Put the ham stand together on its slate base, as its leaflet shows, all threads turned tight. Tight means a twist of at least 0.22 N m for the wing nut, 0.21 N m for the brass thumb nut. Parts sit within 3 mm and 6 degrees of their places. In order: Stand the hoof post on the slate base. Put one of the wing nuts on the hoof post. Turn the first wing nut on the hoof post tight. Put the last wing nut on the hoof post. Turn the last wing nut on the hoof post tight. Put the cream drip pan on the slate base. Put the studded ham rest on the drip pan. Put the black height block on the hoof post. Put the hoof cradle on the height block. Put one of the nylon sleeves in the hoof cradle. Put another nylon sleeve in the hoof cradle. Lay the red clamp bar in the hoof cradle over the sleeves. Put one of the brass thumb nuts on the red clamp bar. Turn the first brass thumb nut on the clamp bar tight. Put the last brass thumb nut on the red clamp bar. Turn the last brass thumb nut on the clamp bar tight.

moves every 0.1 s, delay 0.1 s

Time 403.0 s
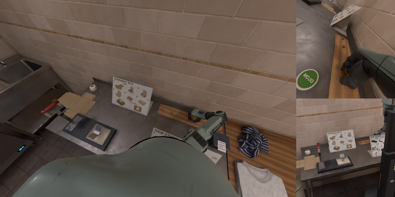C553 R603716350497600504431495572018t519534649i531570650m508572649r487549571e561640281 E524553

R474473526500492501500i498493498r500501497
R468474531500490501500t502515496i498492497m500494498
R465475533501489500500t502516496i498491497r500501498
R464476532502489499500r499501499
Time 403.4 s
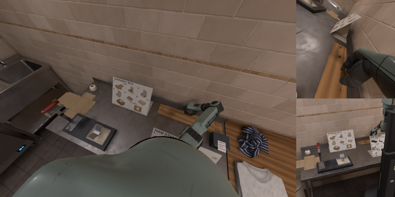C553 R591704361497600504422495562017t519534649i531570650m508572649r487550568e557640286 E524553

R463477531503489499500
R462477530503490499500
R461477530504491498500
R461477529505491498500
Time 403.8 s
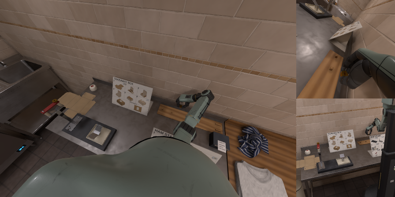C553 R575693375499600508413495549017t519535649i531570650m508572649r486551567e550640294 E524553

R461478528506492497500
R461477527507493497500
R460476526508494497500
R460476526508494497500
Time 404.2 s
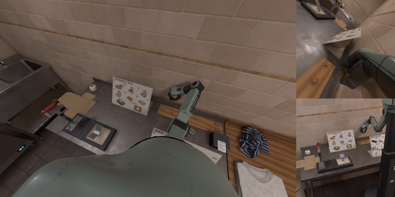C553 R557683388503599517407496537017t519535649i531570650m508572649r486551567e542640299 E524553

R460477524508495498500
R459476523509496498500
R458476523508496498500
R457478522507497499500
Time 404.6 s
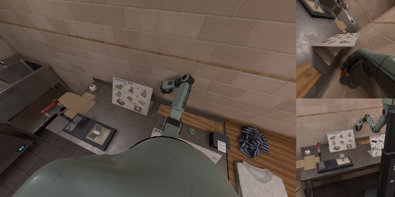C553 R539672400506595529405496530017t519535649i531570650m508572649r486551567e534641303 E524553

R456479522506498499500
R455480521504498500500
R454482520502498500500
R453484519501498500500
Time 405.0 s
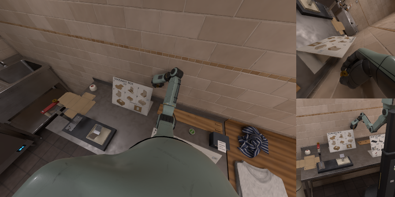C553 R520663410506593536404496527017t519535649i531570650m508572649r486551567e526640308 E524553

R451485517499498501500
R451486515498499501500t503516496
R449488512497499500500
R448488509497499500500
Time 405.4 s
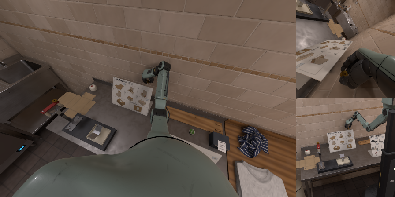C553 R498657417505594534403496525017t520535649i531570650m508572649r486551567e516635315 E524553

R448488506497498500500
R448490503496498500500
R448490499496499500500
R448490495496499500500
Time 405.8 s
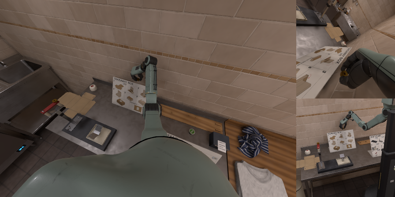C553 R474653419505596528403499522017t520535649i531570650m508572649r486551567e505629321 E524553

R448489492496498500500
R449491488496498500500
R450491484496498500500
R451491481496498500500
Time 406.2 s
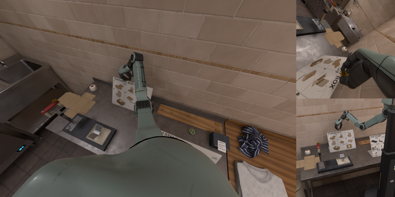C553 R452649415505598522402501520017t520535649i531570650m508572649r486551567e493625323 E524553

R452491478497498500500
R453492476497498500500
R454492473497498501500
R456492471497498501500
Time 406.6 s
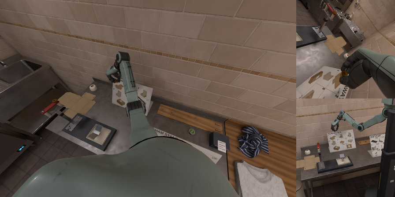C553 R430645405505598517402502517017t520535649i531570650m508572649r486551567e482624322 E524553

R457493470497498501500
R457493469497498500500
R458493468498498500500
R458493468498498501500
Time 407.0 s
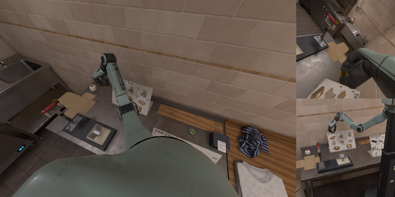C553 R411642392504599513401502514017t520535649i531570650m508572649r486551567e472625317 E524553

R458493467497498501500
R459493467497499501500
R458493468498499501500
R457494469498499501500
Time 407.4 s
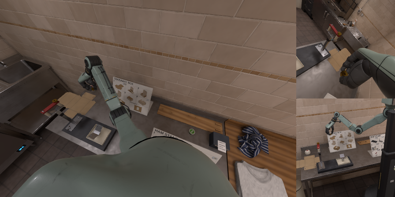C553 R392639377503600509401502512017t520535649i531570650m508572649r486551567e462625312 E524553

R456494471498499502500
R456494471498500502500
R456493472498500502500
R455493473498500502500
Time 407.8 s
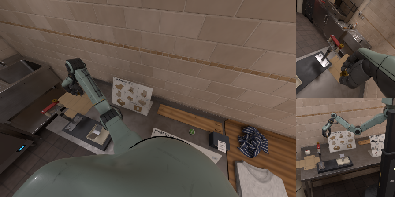C553 R372637364501600506401501511017t520535649i531570650m508572649r486551567e452623306 E524553

R454493473
R455493472499500502500
R456494471498500502500
R456494471
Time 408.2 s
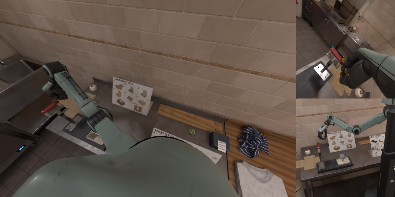C553 R352634352499600504401499511017t520535649i531570650m508572649r486551567e441617301 E524553

R456494471499501502500
R457494470
R461495472500500502500
R467497475500500502500
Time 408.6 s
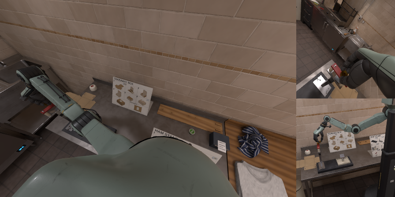C553 R332632339498600502401498512017t520535649i531570650m508572649r486551567e430609295 E524553

R480504484
R491508492
R498507498
hold
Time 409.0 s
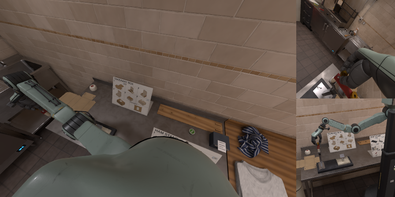C553 R324634332497600502401497512017t520535649i531570650m508572649r486551567e425606291 E524553

R501499500500500501500
R500499500
R500500500
R500502500499500500500
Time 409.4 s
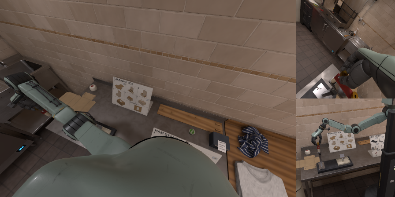C553 R324634332496600502401496512017t520535649i531570650m508572649r486551567e426607291 E524553

R501503500499500501500
R501503500499500501500
R501504500
R500504499499500500500
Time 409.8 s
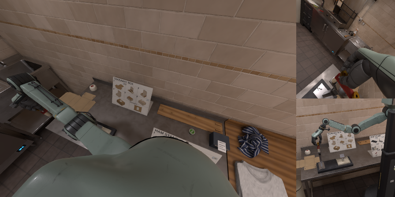C553 R324635332496600500401496512017t520535649i531570650m508572649r486551567e426607291 E524553

R500505499
R500504500
R501504500
R501504500
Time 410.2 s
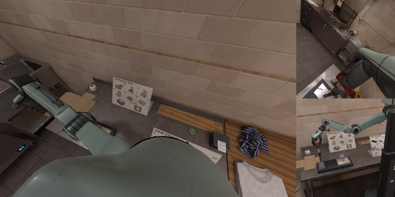C553 R324637332496600500401496512017t520535649i531570650m508572649r486551567e426608291 E524553

R501504499
R500504499
R500504500
R500504500
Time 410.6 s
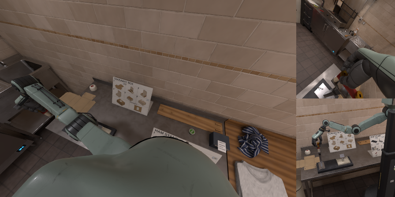C553 R324639332496600500401496512017t520535649i531570650m508572649r486551567e427609290 E524553

R500503500
R500501500
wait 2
Rt502511497i498493498m500496499
Rt501503499i500498499m500499499
Rt500499500i500501500m500501500
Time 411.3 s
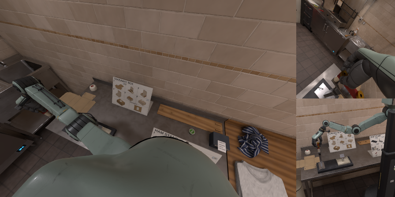C553 R324640332495600500401496512019t520534649i532570650m508573650r486551567e427609290 E524553

hold
Ri500501500m500501500
Rt500499500i500501500m500501500
Rt500497500i500503500m500504500
Rt500493500i500510500m500509500r500499504
R500500500t500491500i499514499m500511500r501497507
Rt500494499r501498509
